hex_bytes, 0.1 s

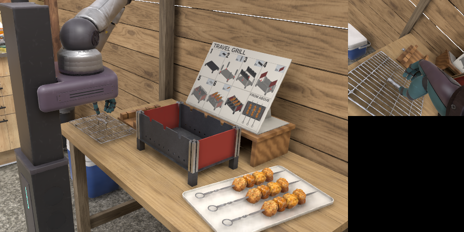R -312 591 1545, -4 100 5, 66 -2 75, 29, tips 15 24 124, 21 69 125, 4 69 125, -12 69 122, -27 71 110. Base. Camera 686, 1 37 93, 100 -2 0

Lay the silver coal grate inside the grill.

8088008A4800800800B0F800800800800800800800800800800800800800800800800800800
